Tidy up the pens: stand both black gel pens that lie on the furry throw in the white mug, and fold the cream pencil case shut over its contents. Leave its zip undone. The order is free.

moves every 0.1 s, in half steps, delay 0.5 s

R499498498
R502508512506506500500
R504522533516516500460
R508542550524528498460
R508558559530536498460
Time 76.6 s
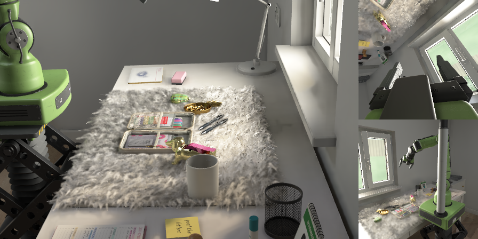C523 R481560628571568481548474584094e379504625

R506568557534542500500
R506570550536544499500
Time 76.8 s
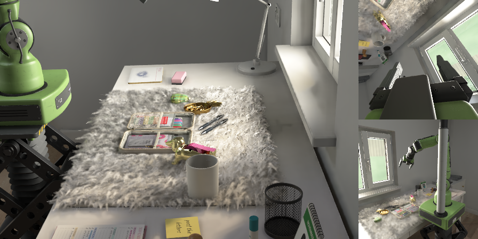C523 R481560629571568481548473584094e379504625

R503572544534546497500
R504570541534546497460
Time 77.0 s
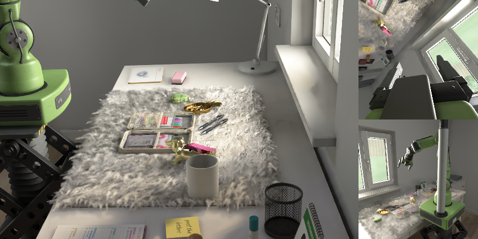C523 R481564633569569481554468578094e382504626

R502568540534548497460
R501568536533548496460
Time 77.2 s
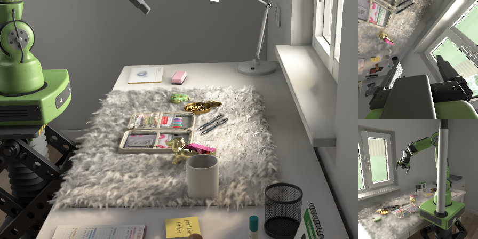C523 R482571640567572479564459565094e387505630

R500568534530548496466
R500566531530550496500
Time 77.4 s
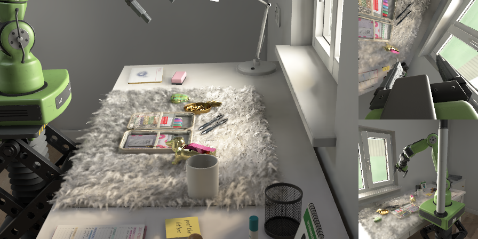C523 R483579645563574477574452547085e393506635

R500566531530550496500
R502566530529550494500
